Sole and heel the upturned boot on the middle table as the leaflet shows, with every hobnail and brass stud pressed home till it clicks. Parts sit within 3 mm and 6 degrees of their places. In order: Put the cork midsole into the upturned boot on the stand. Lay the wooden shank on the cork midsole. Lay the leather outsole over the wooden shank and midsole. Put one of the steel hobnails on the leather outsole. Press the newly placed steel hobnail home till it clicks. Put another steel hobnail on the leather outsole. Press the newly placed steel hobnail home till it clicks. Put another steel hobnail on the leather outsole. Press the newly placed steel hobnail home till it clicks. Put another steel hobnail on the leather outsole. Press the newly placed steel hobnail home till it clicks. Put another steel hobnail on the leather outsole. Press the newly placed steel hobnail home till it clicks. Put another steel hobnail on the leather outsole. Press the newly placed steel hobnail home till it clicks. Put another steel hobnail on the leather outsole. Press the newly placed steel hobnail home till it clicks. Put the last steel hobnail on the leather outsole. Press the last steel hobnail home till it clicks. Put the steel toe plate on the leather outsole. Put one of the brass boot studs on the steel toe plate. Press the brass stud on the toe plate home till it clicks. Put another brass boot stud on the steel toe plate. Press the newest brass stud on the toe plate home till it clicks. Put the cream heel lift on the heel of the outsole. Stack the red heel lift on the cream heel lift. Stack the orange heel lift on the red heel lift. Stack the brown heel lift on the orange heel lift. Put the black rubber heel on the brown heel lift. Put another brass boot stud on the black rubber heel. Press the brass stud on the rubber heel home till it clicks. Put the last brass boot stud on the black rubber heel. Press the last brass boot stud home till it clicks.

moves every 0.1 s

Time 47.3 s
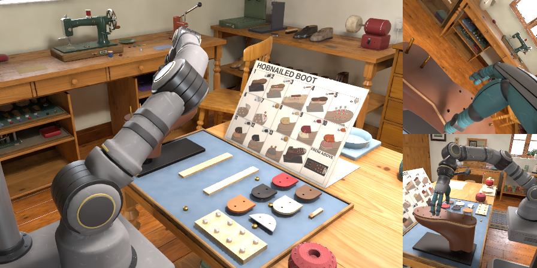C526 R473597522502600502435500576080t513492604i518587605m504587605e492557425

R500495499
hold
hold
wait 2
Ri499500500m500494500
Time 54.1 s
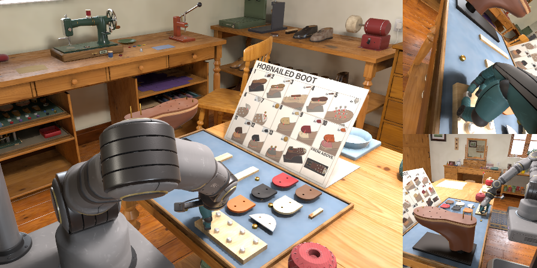C526 R504646435500600500491500600003t515527590i515549591m505537562e484554350

Rt501504499i501497499
Ri500497500m500500497
hold
hold
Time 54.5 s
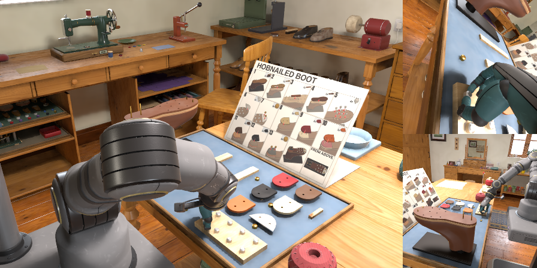C526 R504646435500600500491500600002t515527590i515548591m505537558e484554350

R501498500m500500497
R501493500
R500483501
R500473504t500504499i500496499m500501498
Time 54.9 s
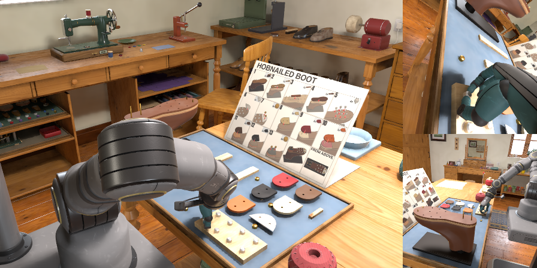C526 R504645435500600500491500600002t515527590i515549592m505537555e483553350

R498467516
R496465531500499500500
R494465546
R493465558501498500500
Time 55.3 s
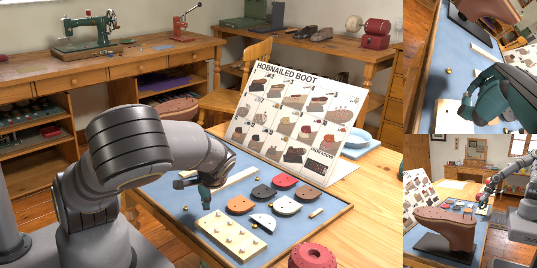C526 R503635441501600500490500600003t515528590i515548592m505538554e482549353

R491465563
R491465566501498500500
R490465567
R490465567500498500500
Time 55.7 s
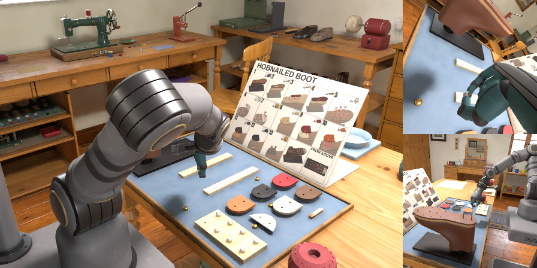C526 R501624460500600500489500599003t514528590i515548592m505538554e486544367

R491465567
R491465566501498500500i501496498
R491465566501498500500
R491465566501498500500
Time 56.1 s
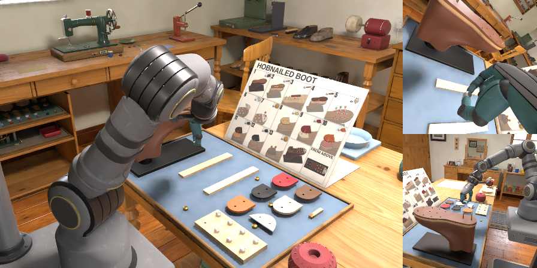C526 R498614480500600499487501599003t514528590i515548592m505538554e488540383

R490465567501498500500
R490467567
R490472568501498500500
R491478570
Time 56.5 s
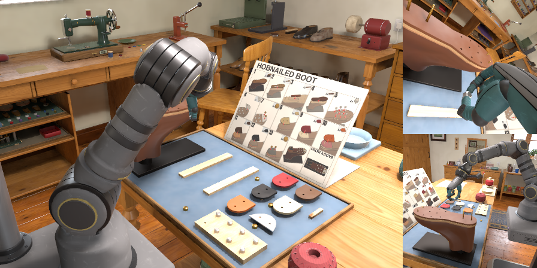C526 R495604501500600499485501599003t514528590i516548592m505538554e489542400

R491487571501498500500
R491496569
R492506556
R494511540500499499500
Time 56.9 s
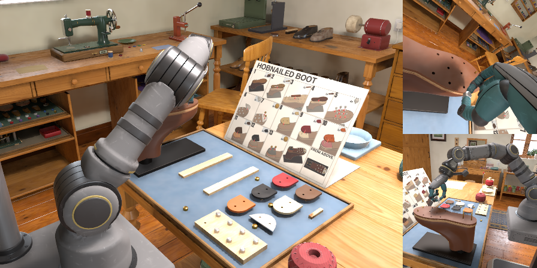C526 R491600522499600500483500599003t514528590i516548592m505538554e490550418

R497511523
hold
hold
hold
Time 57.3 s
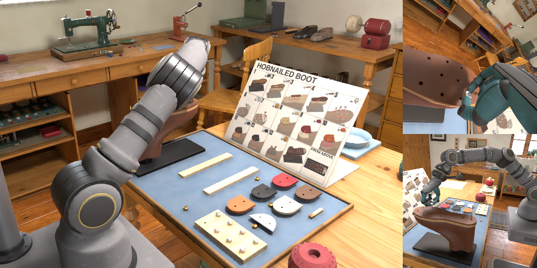C526 R490603527500600499482501598003t514528590i516548592m505538554e489554424

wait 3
R500499499
R501498498
hold
hold
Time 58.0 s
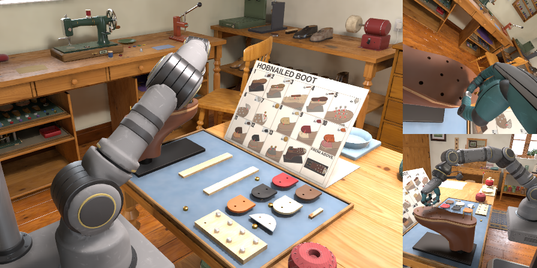C526 R491603527500600500482500598003t514528590i516548592m505538554e489553424

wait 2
R500502499
R500504499
R500505499t502504499i501496497
R500506499
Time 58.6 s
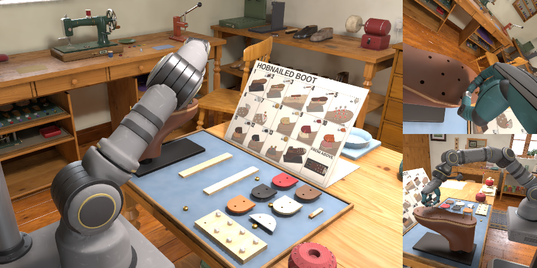C526 R490604527500600500482500598003t515528590i516548592m505538554e489553424

R500506499
R500506499t500503499i500497498
Rt500501500i500499500
Rt499500500i500501500
